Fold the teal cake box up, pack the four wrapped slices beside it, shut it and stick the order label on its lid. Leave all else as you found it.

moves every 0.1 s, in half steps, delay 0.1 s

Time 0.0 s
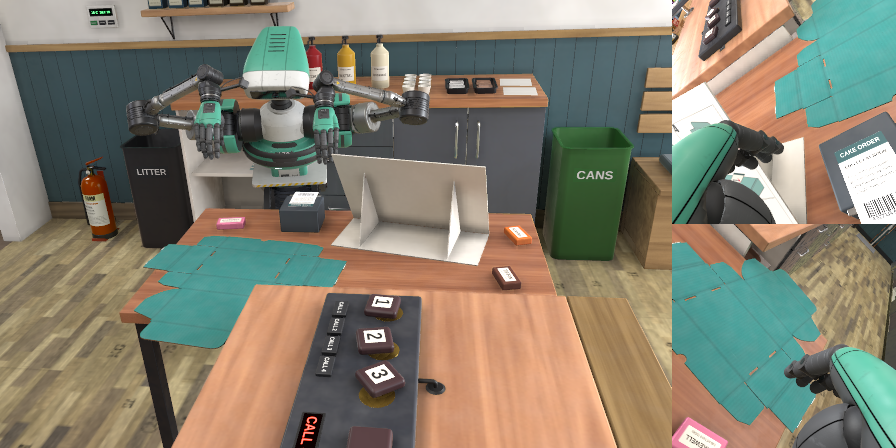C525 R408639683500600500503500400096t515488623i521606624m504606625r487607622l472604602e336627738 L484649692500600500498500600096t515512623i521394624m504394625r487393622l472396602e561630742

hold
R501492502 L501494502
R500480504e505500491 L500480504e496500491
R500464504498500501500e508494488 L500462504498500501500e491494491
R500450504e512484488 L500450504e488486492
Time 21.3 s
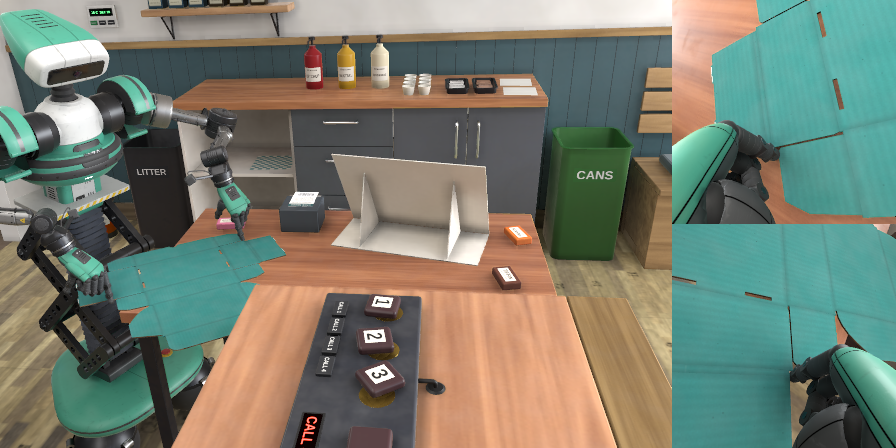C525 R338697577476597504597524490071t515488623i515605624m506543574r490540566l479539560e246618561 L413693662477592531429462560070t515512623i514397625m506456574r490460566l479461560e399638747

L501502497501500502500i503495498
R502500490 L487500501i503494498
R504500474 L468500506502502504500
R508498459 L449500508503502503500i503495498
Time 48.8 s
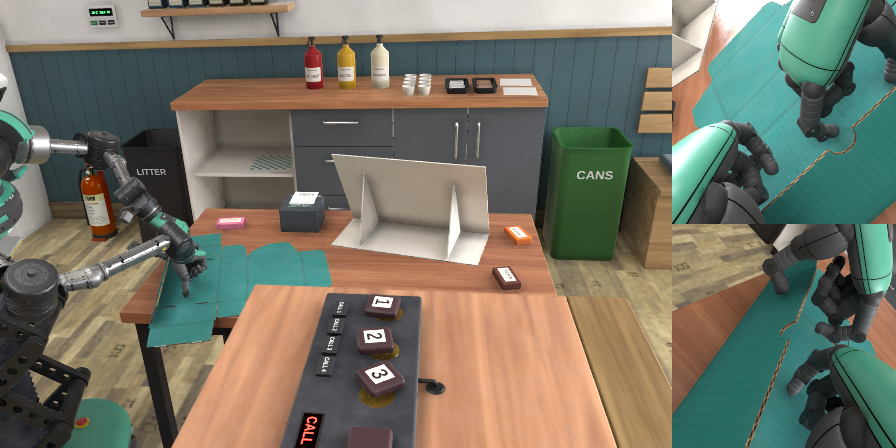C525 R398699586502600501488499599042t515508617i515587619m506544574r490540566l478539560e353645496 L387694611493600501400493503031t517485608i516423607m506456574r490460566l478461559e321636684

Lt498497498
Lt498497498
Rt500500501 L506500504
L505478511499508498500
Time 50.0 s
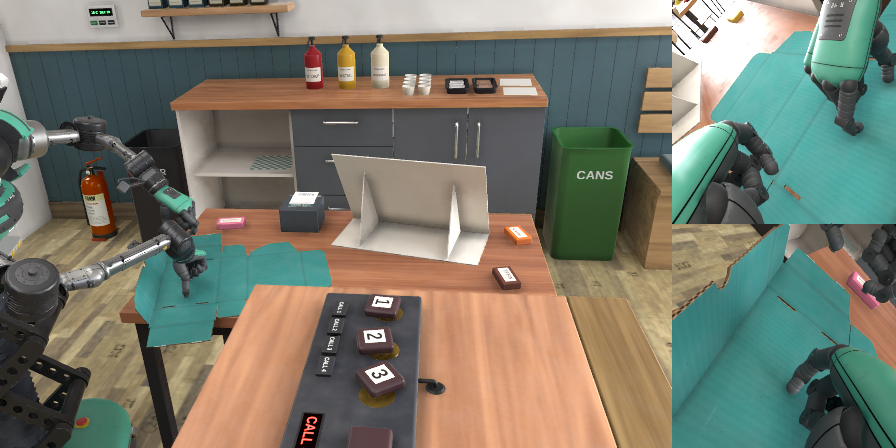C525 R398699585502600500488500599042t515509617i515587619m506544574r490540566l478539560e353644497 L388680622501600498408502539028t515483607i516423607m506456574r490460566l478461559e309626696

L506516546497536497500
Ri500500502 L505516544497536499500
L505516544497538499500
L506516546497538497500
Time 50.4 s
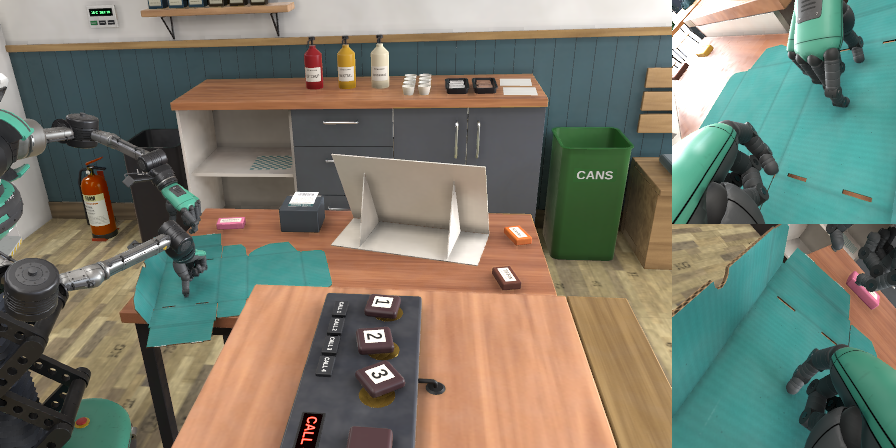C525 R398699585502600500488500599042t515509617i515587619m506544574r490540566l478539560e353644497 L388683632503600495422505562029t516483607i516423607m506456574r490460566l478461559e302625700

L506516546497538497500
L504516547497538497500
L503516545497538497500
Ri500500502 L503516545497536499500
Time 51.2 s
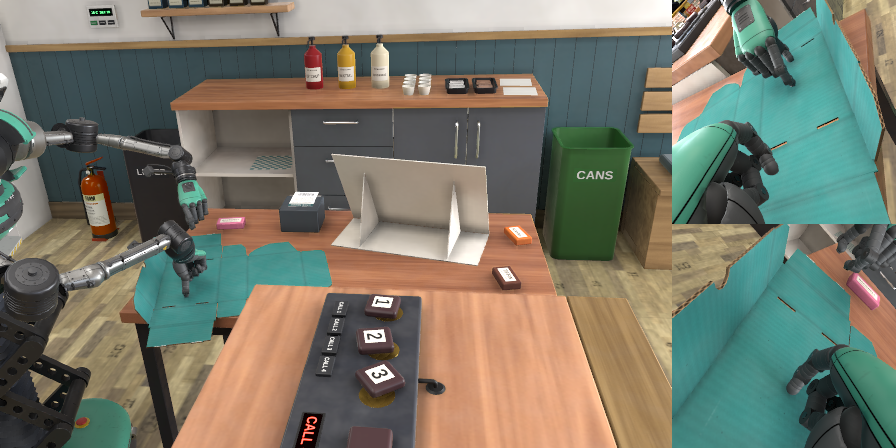C525 R398699586501600501488500599042t515509618i515587619m506544574r490540566l478539560e353644497 L387689651503599489466512593029t516483607i516423607m506456574r490460566l478461559e302629699

Ri501499502 L505542535497528499500
L504552522500518500500
L504550509
L504532500
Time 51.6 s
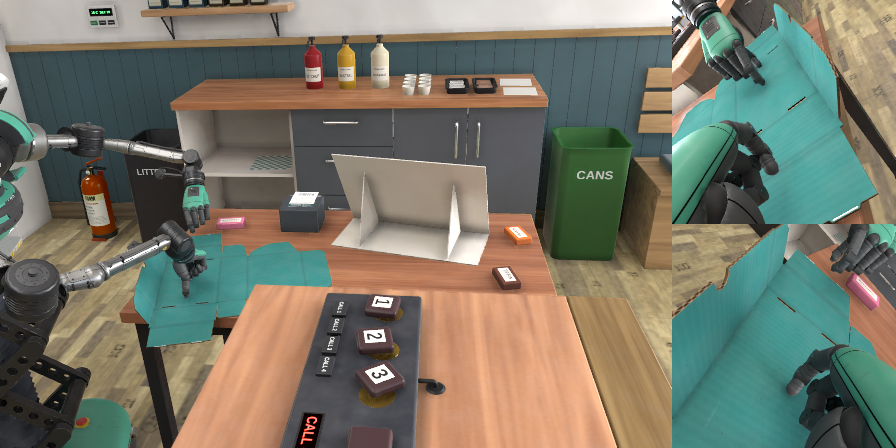C525 R398699586501600501488499599042t515508617i515586619m506544574r490540566l478539560e353645496 L386696658502599486485514598029t516483607i516423607m506456574r490460566l478461559e306632696

Rt500500501 L504514500500500500500
Rt500501501
hold
L504504500
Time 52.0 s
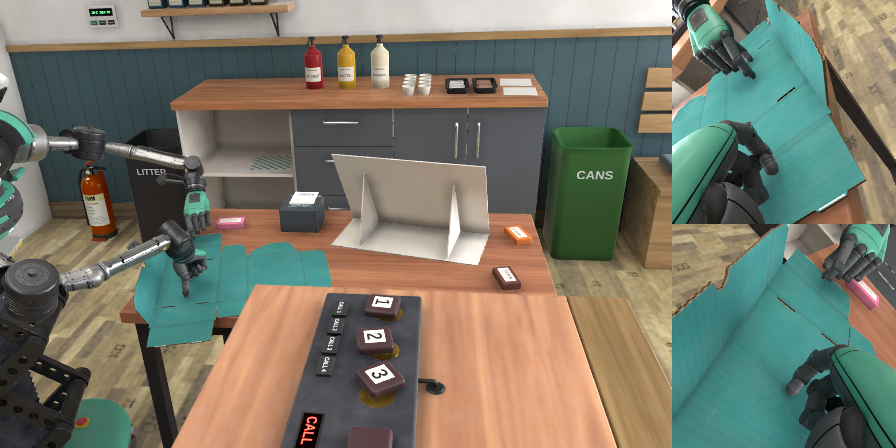C525 R398699586501600501488499599042t515508618i515587619m506544574r490540566l478539560e353645496 L386700658502599486486514598029t516483607i516423607m506456574r490460566l478461559e307634695

L504508500
L504512500
L505514502
L505516502
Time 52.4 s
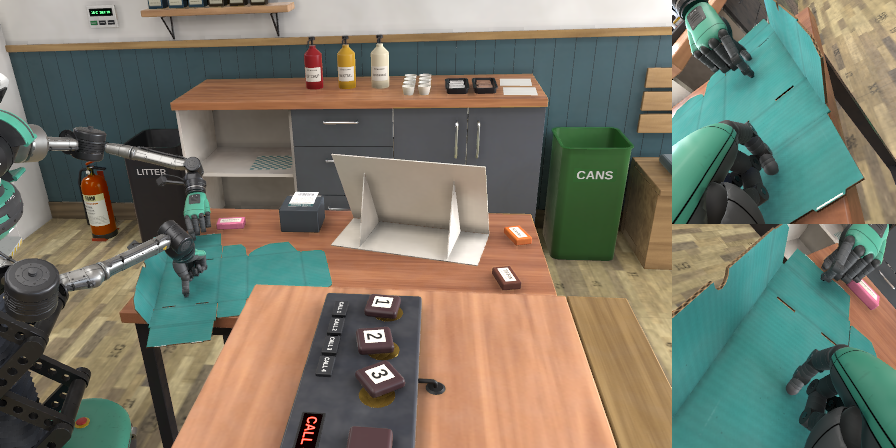C525 R398699586501600501488499599042t515508618i515587619m506544574r490540566l478539560e353645497 L386701658502599486486514598029t516483607i516423607m506456574r490460566l478461559e307634695

L504516500
Rt499500500 L504502500
hold
hold
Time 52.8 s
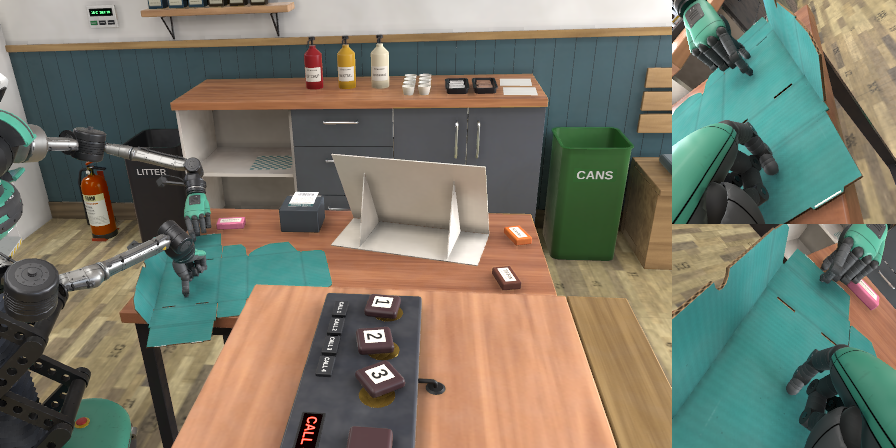C525 R398699586502600501488499599042t515508618i515587619m506544574r490540566l478539560e353645497 L386702658502599487486513598029t516483607i516423607m506456574r490460566l478461559e307634695

hold
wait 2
Ri501499502 L504504498
L504504494
L505504491
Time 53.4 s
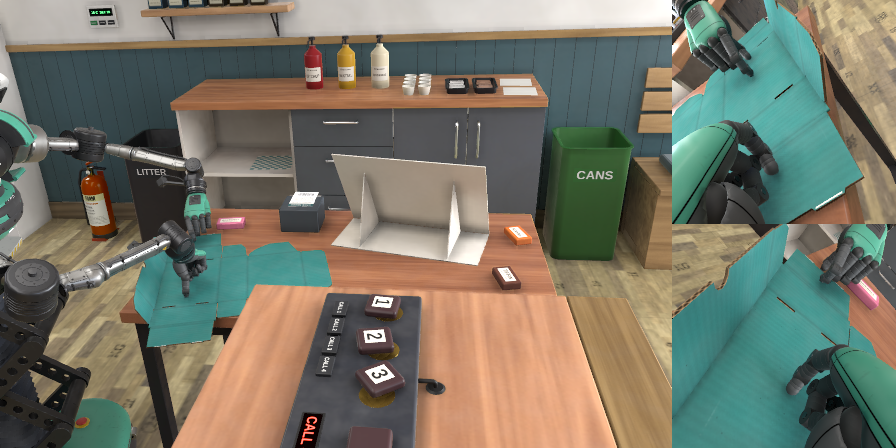C525 R398699586501600501488499599042t515508617i515587619m506544574r490540566l478539560e353645496 L386702658502599486486514598029t516483607i516423607m506456574r490460566l478461559e307634695

L506504489
Ri501498501 L506504489
L506504489
L506504489
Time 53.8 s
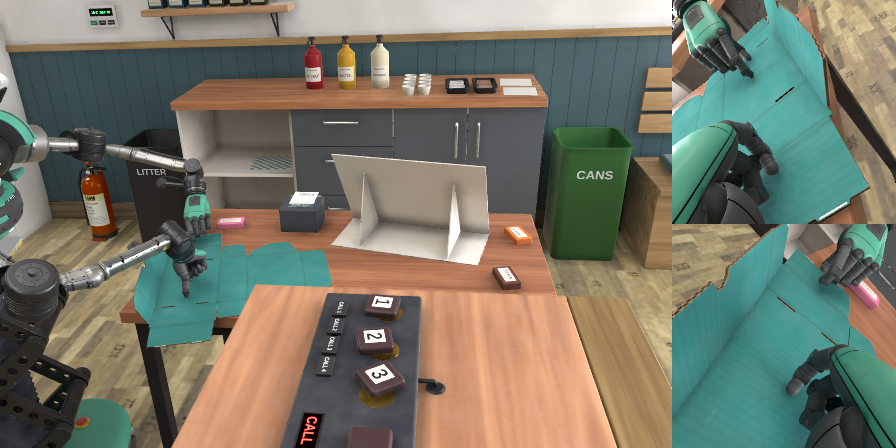C525 R398699586501600501488499599042t515508617i515587619m506544574r490540566l478539560e353645496 L387702656502599487486513598029t516484607i516423607m506456574r490460566l478461559e307635695

Rt500501501 L504504500
hold
Ri501499502
L504504500t500499499
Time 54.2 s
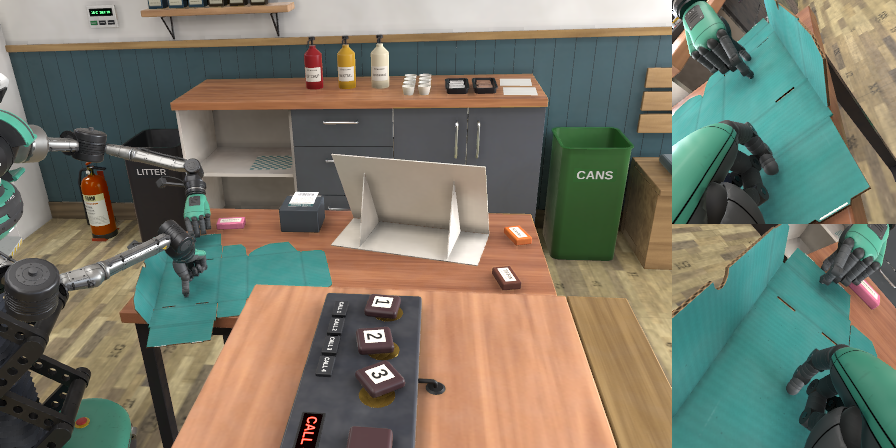C525 R398699586502600500488500599042t515508618i515587619m506544574r490540566l478539560e353644497 L387702656502599487486513598030t516484607i516423607m506456574r490460566l478461559e307635695

Rt499501500
hold
Lt500499499
Ri500498502 L506504493
L506504489
L506504489
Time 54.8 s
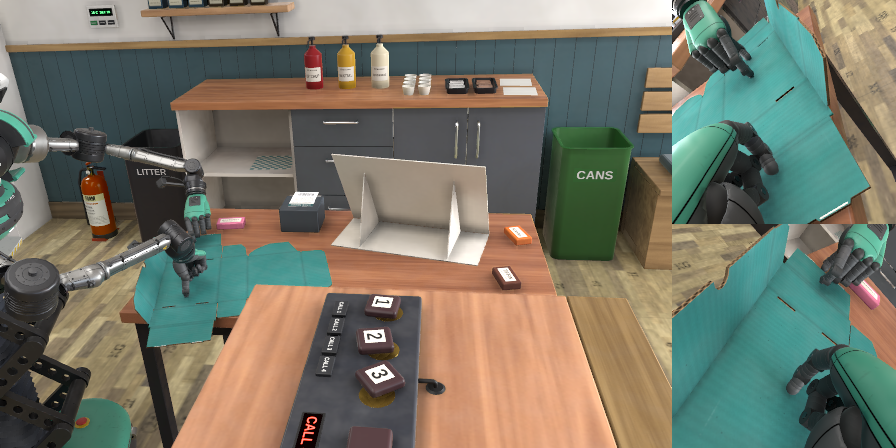C525 R398699586502600500488500599042t515508618i515587619m506544574r490540566l478539560e353644497 L387702656502599487485513598029t516484607i516423607m506456574r490460566l478461559e308635694

Ri501498502 L506502489
L506500489501500502500
L506496489503500503500
L506492489510500502500t500497498
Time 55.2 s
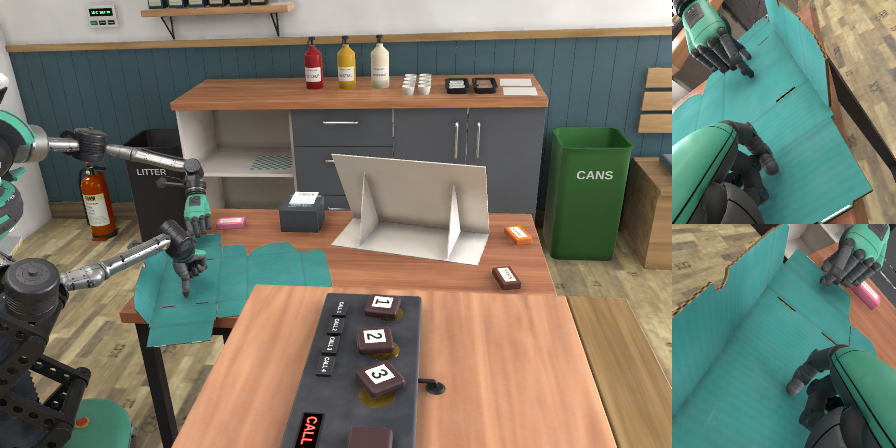C525 R398699586502600500488500599042t515508618i515586619m506544574r490540566l478539560e353645497 L387701656502599488485512598031t516485607i516423607m506456574r490460566l478461559e308635694

L506490489514500502500t499496498
L507486486517500503500
L508484483520500504500
L506482480521502503500t499495497
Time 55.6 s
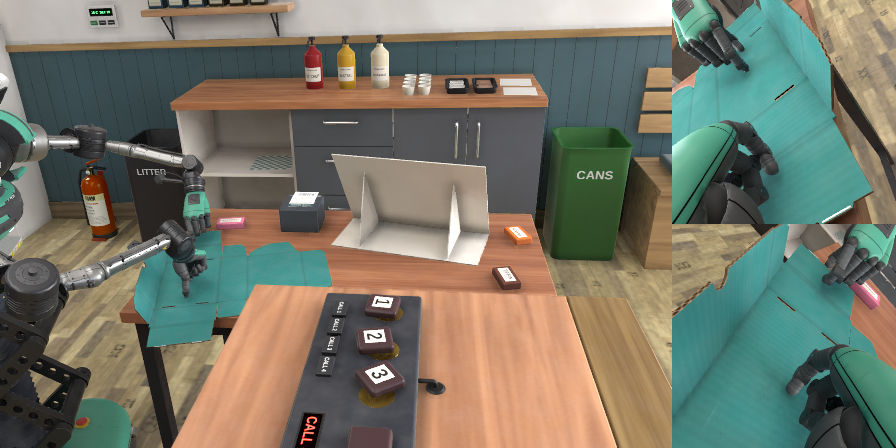C525 R398699586502600500488500599042t515508618i515586619m506544574r490540566l478539560e353645497 L387699655500600499485501599031t516485608i516423607m506456574r490460566l478461559e308632695

L507482477524502504500
L507484477524500504500
L508486474522500505500t499495497
L507490472521502503500t499495497
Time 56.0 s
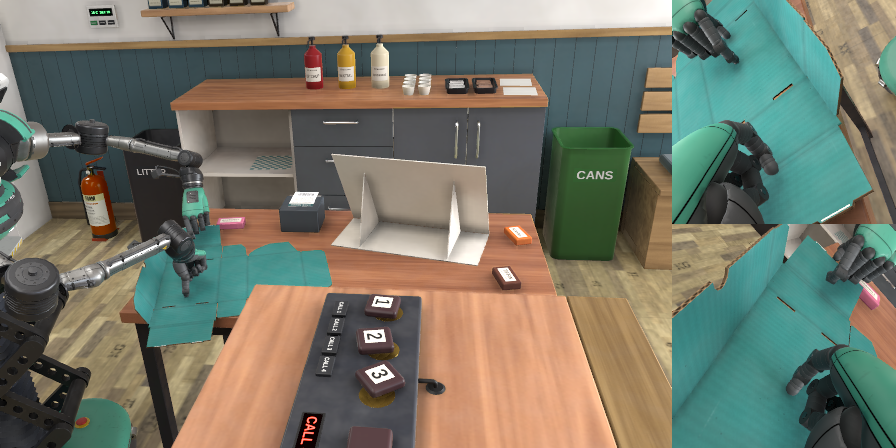C525 R398699586502600500488500599042t515508618i515586619m506544574r490540566l478539560e353645497 L387695654497599516485484597030t516485608i516423607m506456574r490460566l478461559e311629695

L508490470521502503500t499494497
Rt499502500 L508492470522500505500t499494496
L507494468524502504500
L507498468524502504500t498494496e532486479
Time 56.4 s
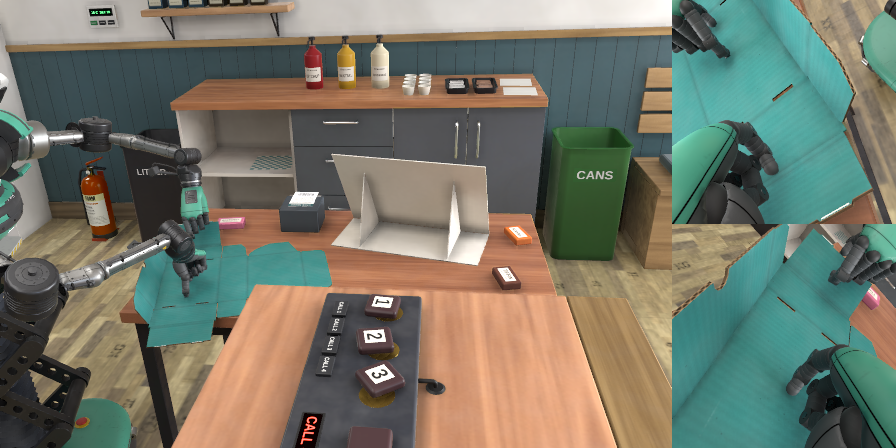C525 R398699586502600500488500599042t515508618i515586619m506544574r490540566l478539560e353645497 L388691651495594532485467593029t517484607i516423607m506456574r490460566l478461559e315626692

L509502467522500505500e535486475
L507506468522500505500
Ri501498502 L509506472521502503500t498498498
L507510481515502504500
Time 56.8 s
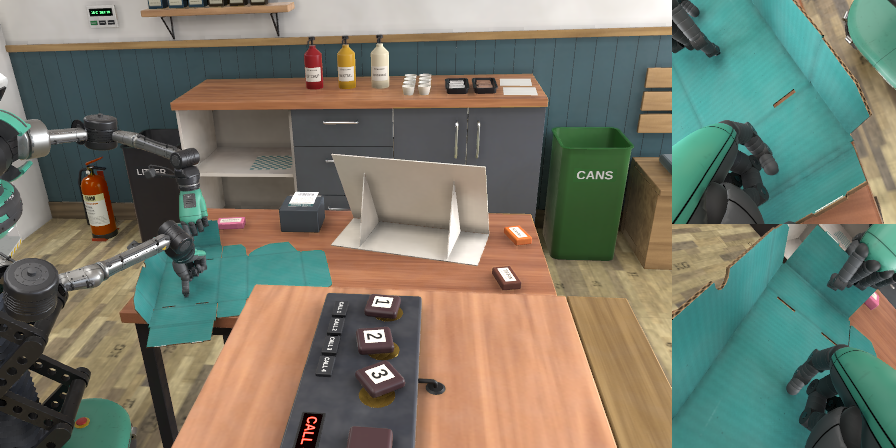C525 R398699585502600501488499599042t515509618i515587619m506544574r490540566l478539560e353644497 L388689646493587548487451586026t516480605i516423607m506456574r490460566l478461559e322623688

Lt499500499
L506512499
Ri501497502 L507512501498500501500t499501499
Lt499501499
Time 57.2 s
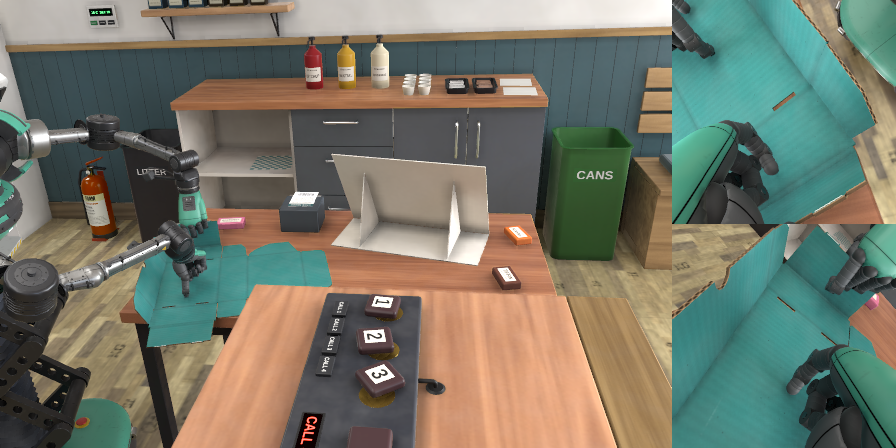C525 R398699585502600501488499599041t515509618i515587619m506544574r490540566l478539560e353645496 L388688645492585552488447584026t516481606i516423607m506456574r490460566l478461559e325623686

L506504504498500501500t499501500
Ri501496502 L508488512494500501500t499501500
Rt500500501 L516476515487498500500t499502500
L533478509476494496500
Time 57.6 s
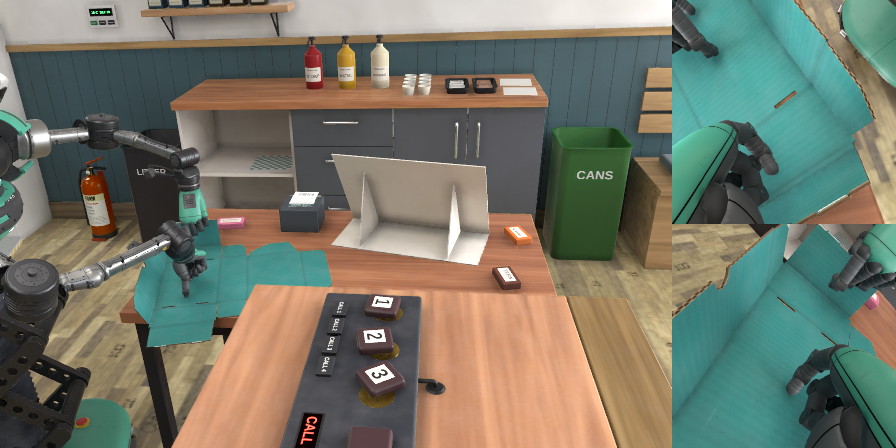C525 R398699585501600501488499599041t515509618i515587619m506544574r490540566l478539560e353645496 L389686646493587549487450586027t515482606i516423607m506456574r490460566l478461559e324623687

Ri501496502 L547488502469490494500t500502500
L554498497466488494500t501501500
L557502494465488492500
L557504494465490492500
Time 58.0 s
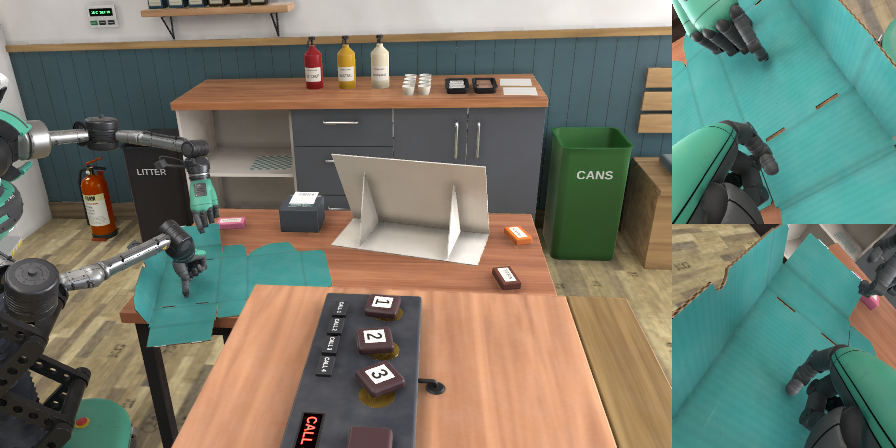C525 R398699586502600501488500599042t515508618i515586620m506544574r490540566l478539560e353644497 L398684645494596528479471593029t516483607i516423607m506456574r490460566l478461559e323624687

L557504494465490492500
Ri501497501 L557506494465488492500
L553514496465488492500
Rt499500500 L550528495467490491500
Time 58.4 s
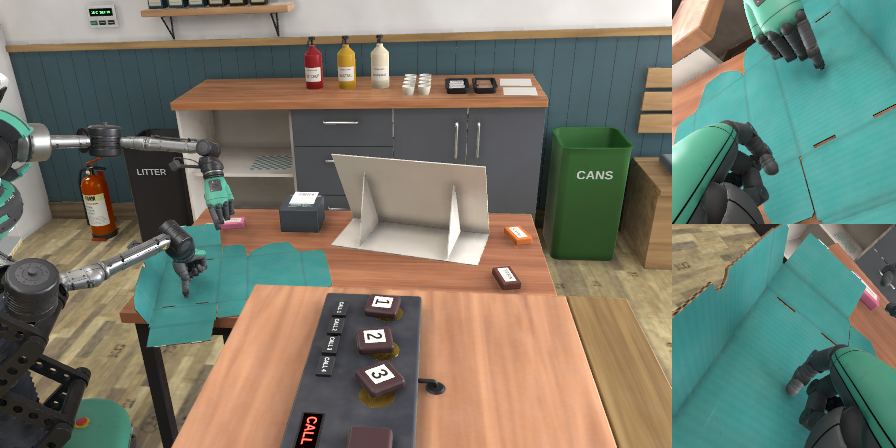C525 R398699586502600501488500599042t515508618i515586620m506544574r490540566l478539560e353644497 L409684643500600503470497595029t516483607i516423607m506456574r490460566l478461559e325629684

L542542496474492492500
L525554497485496496500e512524477
Rt499500500 L513560499e507518481
L506558499
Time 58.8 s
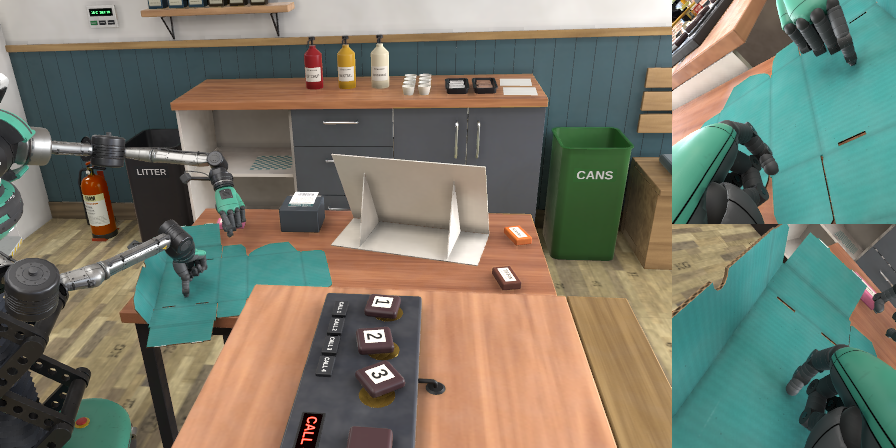C525 R398699586502600500488500599042t515508618i515586619m506544574r490540566l478539560e353644497 L416693642504599487466514593029t516483607i516423607m506456574r490460566l478461559e328635678

L504546500500498500500
L505526502
hold
hold
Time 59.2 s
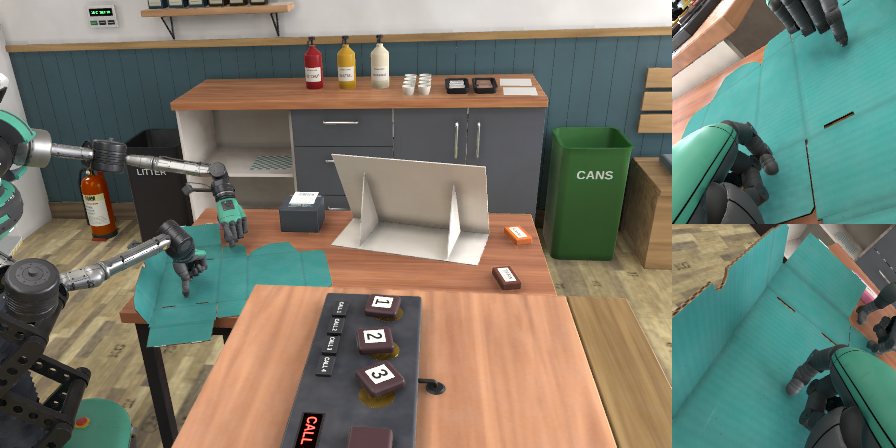C525 R398699586502600501488500599042t515508618i515586619m506544574r490540566l478539560e353644497 L416700642505599487465514593029t516483607i516423607m506456574r490460566l478461559e328638676

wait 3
Rt499501501
L504506500
hold
Rt499501500
hold
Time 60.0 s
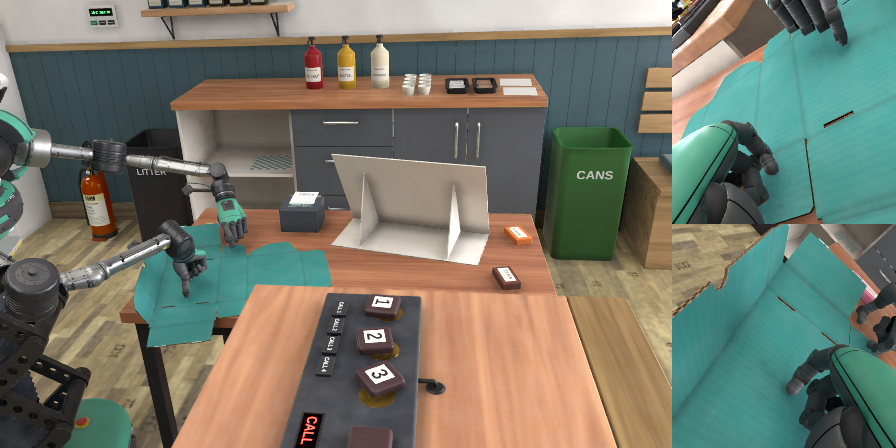C525 R398699586502600500488500599042t515508618i515586619m506544574r490540566l478539560e353644497 L416700642505599487465514593029t516483607i516423607m506456574r490460566l478461559e328638676

hold
L503508501
L503512501
L505516502
L504516500
L504504500
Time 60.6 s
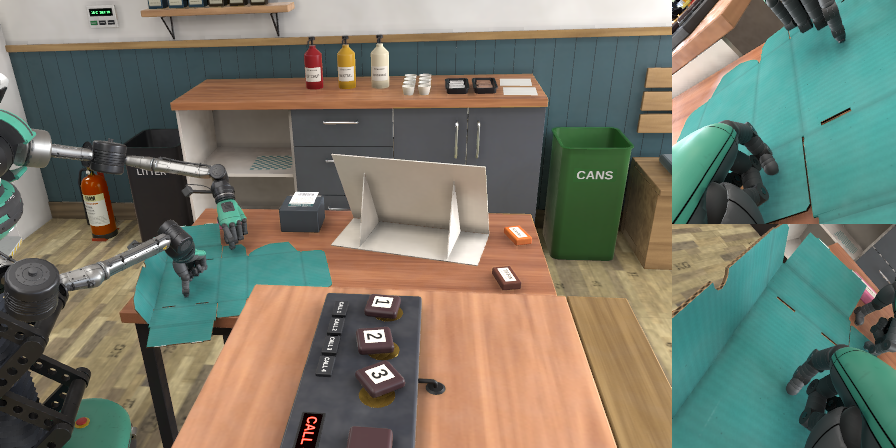C525 R398699586502600501488500599042t515508618i515586619m506544574r490540566l478539560e353644497 L416702642505599487465514593029t516483607i516423607m506456574r490460566l478461559e329639675

hold
hold
hold
hold
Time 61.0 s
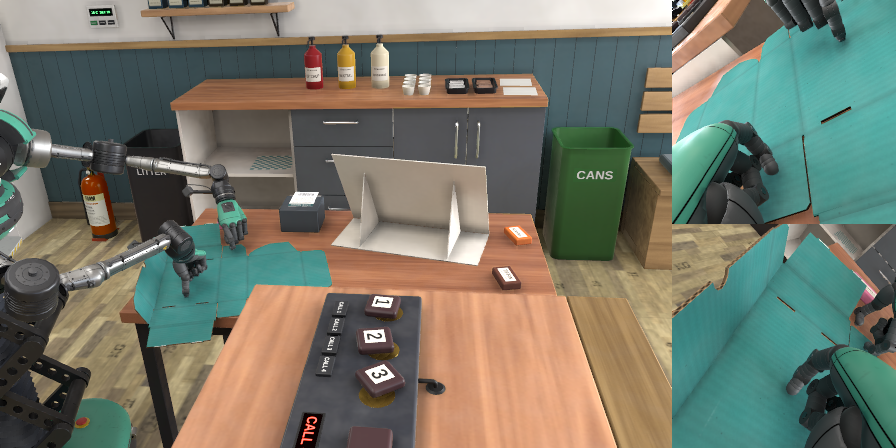C525 R398699586502600501488500599042t515508618i515587619m506544574r490540566l478539560e353644497 L416702642505599487465514593029t516483607i516423607m506456574r490460566l478461559e329639675

Lt500501500
hold
L505504496
L505504491
L506504489
L507506490
L507506490
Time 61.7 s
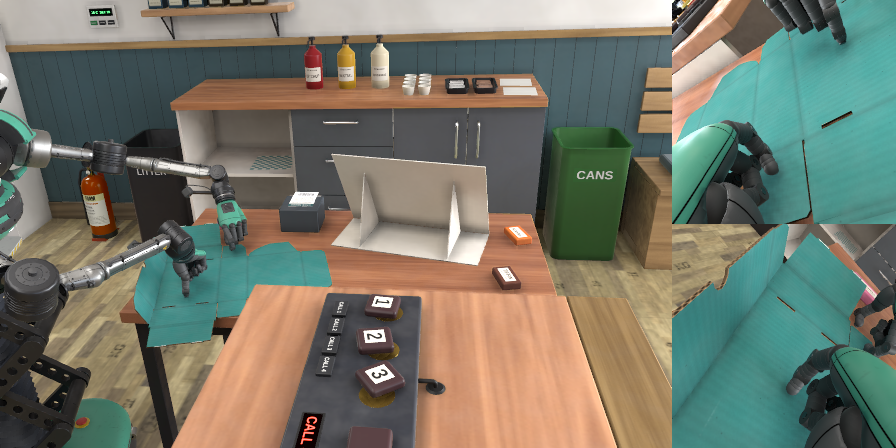C525 R398699586502600501488500599042t515508618i515587619m506544574r490540566l478539560e353644497 L416702640505599487465514593029t516484607i516423607m506456574r490460566l478461559e329639675

L506506489
L506506489
L506506489t500499500
L504504500
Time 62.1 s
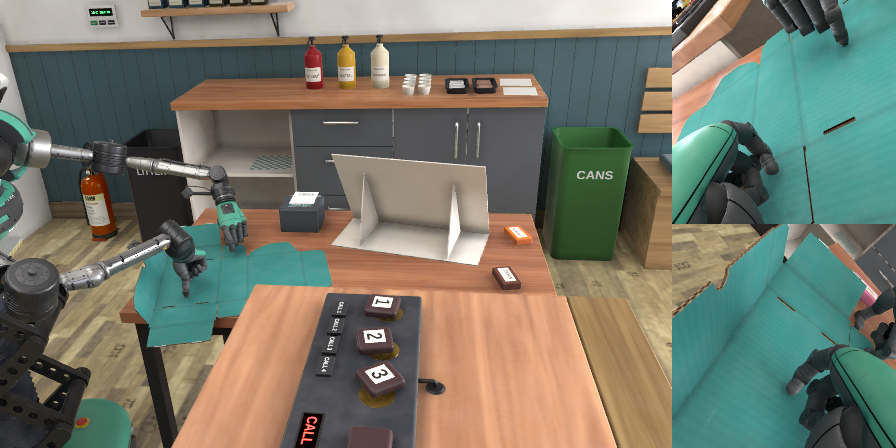C525 R398699586502600501488500599042t515508618i515586619m506544574r490540566l478539560e353644497 L416702639505599487465514593030t516485607i516423607m506456574r490460566l478461559e329639674

hold
hold
Lt500498499
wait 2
L505506496498502501500
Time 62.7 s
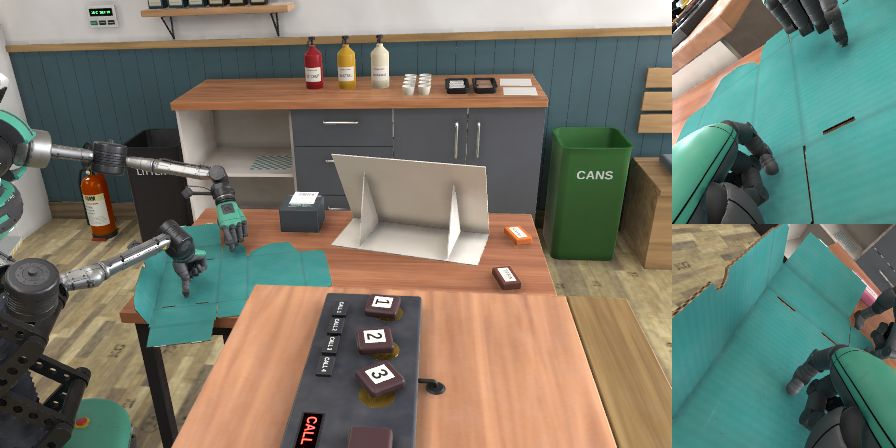C525 R398699586502600500488500599042t515508618i515586619m506544574r490540566l478539560e353644497 L416702639505599487465514593029t516484607i516423607m506456574r490460566l478461559e329639674

L506508493
Ri501497502 Lt501498499
L505506491
L505502491501500502500
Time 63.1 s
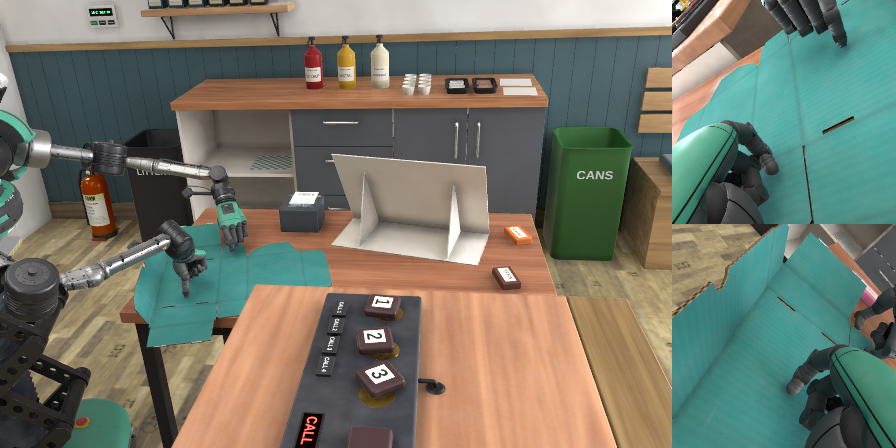C525 R398699586502600500488500599042t515508618i515586619m506544574r490540566l478539560e353644497 L416702639505599487466514593029t516484607i516423607m506456574r490460566l478461559e329639674

Rt499502500 L507498490504500505500
L507494490509500505500
L506488489513500505500
L507484486516500506500
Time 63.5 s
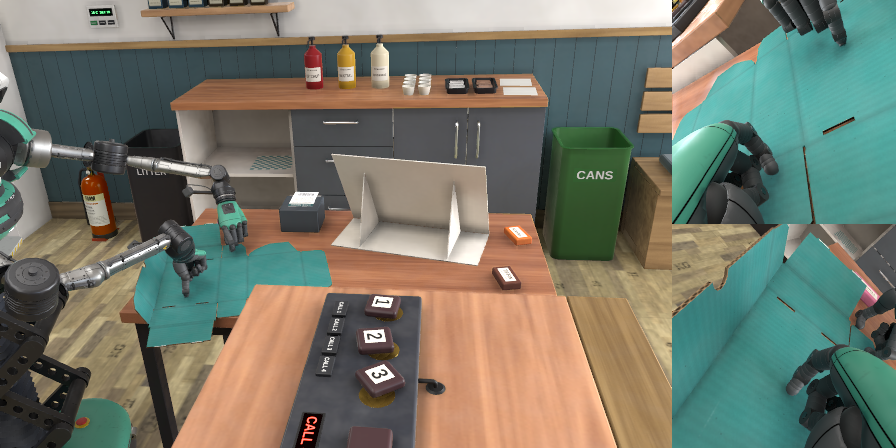C525 R398699586501600500488500599042t515508618i515586619m506544574r490540566l478539560e353644497 L416701639503600491466510593029t516484607i516423607m506456574r490460566l478461559e330638674

L508482483519500509500
L507482481522500510500
L508484479522500510500
L508486479521500508500
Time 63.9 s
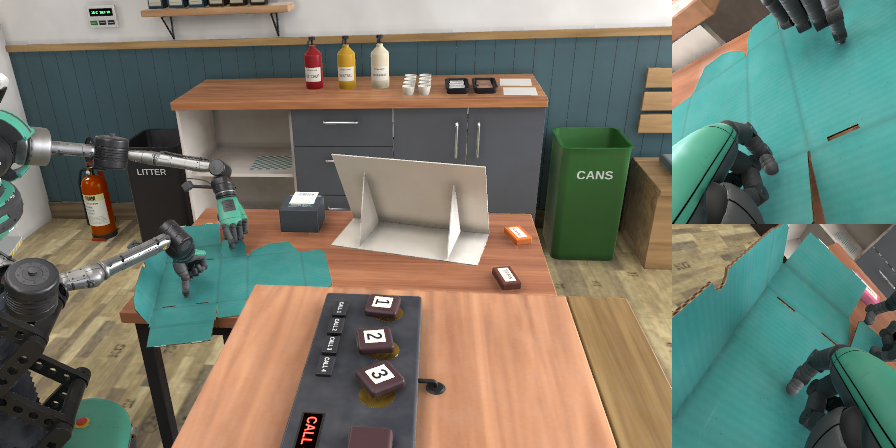C525 R398699586501600501488500599042t515508618i515586619m506544574r490540566l478539560e353644497 L416697638497600505465495594030t516484607i516423607m506456574r490460566l478461559e333634673

L509486476521500508500t501497498
L508486474521500508500
L508490474524500509500
L508492474524500509500
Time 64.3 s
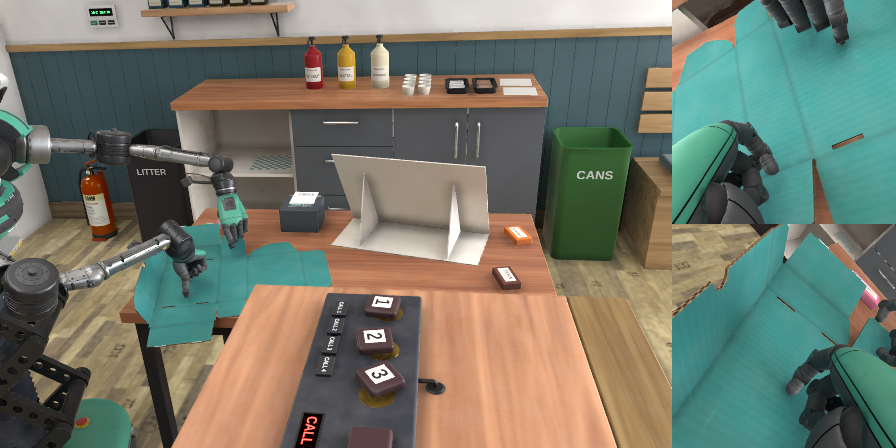C525 R398699586502600501488500599042t515508618i515586619m506544574r490540566l478539560e353644497 L417693636492598520466478592030t516484607i516423607m506456574r490460566l478461559e337629668

L507494472521500508500
L507498472521500508500
L508500474519500509500
L507504481513500505500
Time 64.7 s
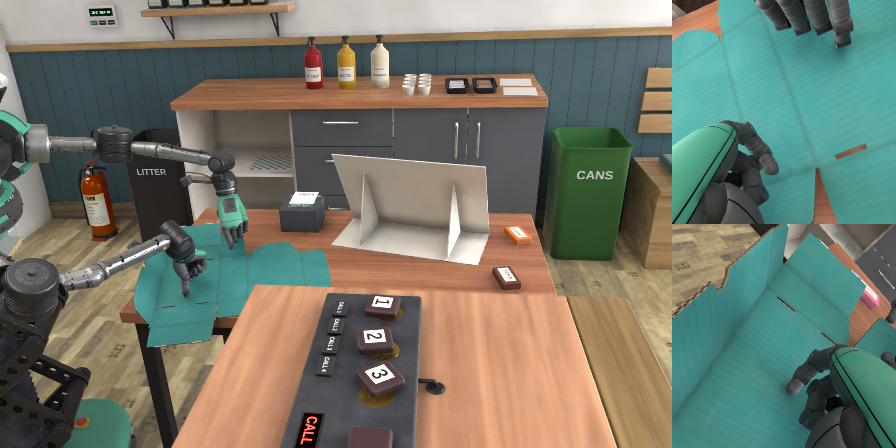C525 R398699586502600501488500599042t515508618i515586619m506544574r490540566l478539560e353644497 L417690632486592536468461587029t516483607i516423607m506456574r490460566l478461559e342625661

Lt500498499
Rt499502501 L505510496501500502500
hold
hold
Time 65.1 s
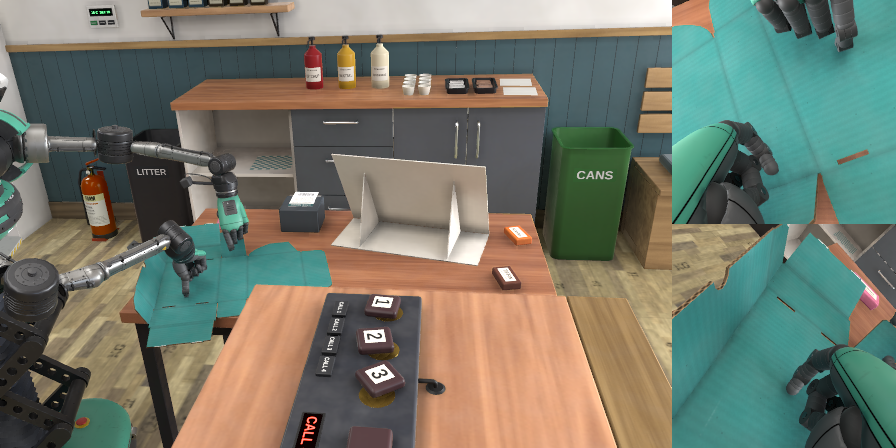C525 R398699586502600501488499599042t515509618i515587619m506544574r490540566l478539560e353645497 L417689630484589542469455584028t516483606i516423607m506456574r490460566l478461559e343624657

Lt500498499
L503504503490500498500
L504492514477500493500t499499499e480500549
Rt499501500 L503490525467500491500e470502564
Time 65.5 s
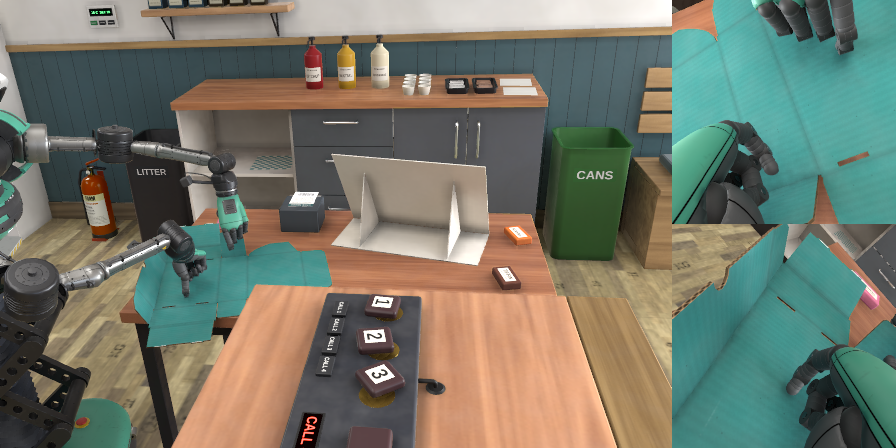C525 R398699586502600500488500599041t515509618i515587619m506544574r490540566l478539560e353644497 L417689630486591538469460586027t516482606i516423607m506456574r490460566l478461559e343624658

L502494534464500488500t500501500e466514564
L500514538464500488500t500502501
L500530539464500488500
Rt498500500 L499544540465500490500
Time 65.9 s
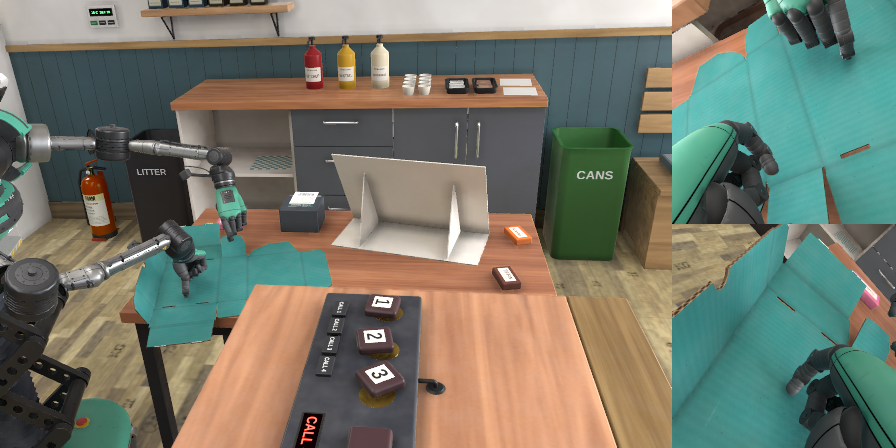C525 R398699586502600501488500599041t515509618i515587619m506544574r490540566l478539560e353644497 L417689636495599513466486593028t516482606i516423607m506456574r490460566l478461559e336627671

L499546540465498490500
L501540526471498489500
L506530504479500492500
L510516473489502496500
